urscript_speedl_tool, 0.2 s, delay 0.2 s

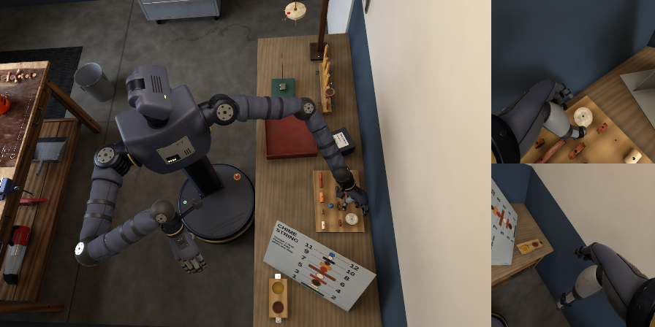R -302 1160 173, 0 100 0, 43 0 -90, 96, tips 15 -12 123, 21 106 124, 4 106 125, -13 107 122, -28 104 102. L 311 1541 390, -14 91 -40, -95 -1 31, 46, tips 15 -5 124, 15 -89 126, 6 -44 75, -10 -40 66, -22 -39 60. Camera 2424, -11 92 38, 99 12 0

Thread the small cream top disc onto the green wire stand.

speedl(in_tool([0.000, 0.000, 0.000, 0.00, 0.00, 0.00]), a=5) # right
rq_move(0) # right
set_thumb([0.000, 0.000, 0.000]) # right
set_index([0.000, 0.000, 0.000]) # right
set_middle([0.000, 0.000, 0.000]) # right
set_ring([0.000, 0.000, 0.000]) # right
set_little([0.000, 0.000, 0.000]) # right
speedl(in_tool([-0.012, -0.001, 0.023, 0.00, 0.00, 0.00]), a=5) # left
rq_move(132) # left
set_thumb([0.000, 0.000, 0.000]) # left
set_index([0.000, 0.000, 0.000]) # left
set_middle([0.000, 0.000, 0.000]) # left
set_ring([0.000, 0.000, 0.000]) # left
set_little([0.000, 0.000, 0.000]) # left
